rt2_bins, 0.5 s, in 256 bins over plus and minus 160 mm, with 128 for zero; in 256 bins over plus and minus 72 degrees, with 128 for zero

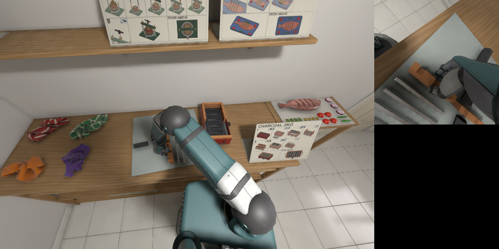R 382 355 58, 19 -57 -80, -25 76 -60, 16, tips 16 31 123, 21 62 125, 4 62 124. Base. Head 7 55. Camera 12 182 953, 57 7 -82, 12 -99 0

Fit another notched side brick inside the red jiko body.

0 168 79 173 128 128 131 253 128 129 128 128 127 128 128 127 128 128 128 128 128 128
